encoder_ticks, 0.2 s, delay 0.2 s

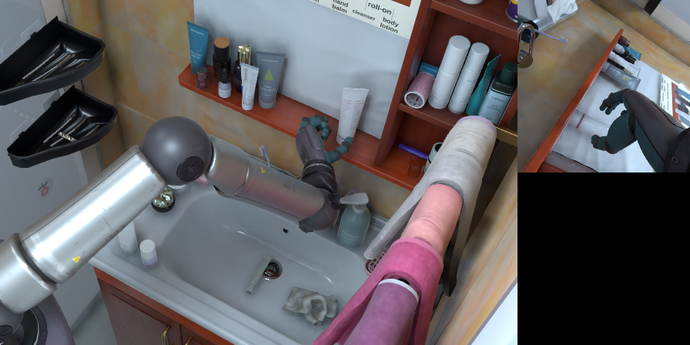R joints 0 68 -13 69 -62 -68 -40, 792 84 478, 96 22 -18, -22 98 0, 50, tips 15 14 124, 24 79 125, 6 79 125, -10 40 66, -22 39 60. Torso joints 937. Camera 113 -543 1542, 37 47 -80, 82 -57 4
2046,2822,1902,2838,1343,1270,1592,50,15,14,124,24,79,125,6,79,125,-10,40,66,-22,39,60,937

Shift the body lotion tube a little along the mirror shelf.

2047,2893,1899,2692,1326,1305,1664,49,15,15,124,24,79,125,6,79,125,-10,40,66,-21,39,60,937
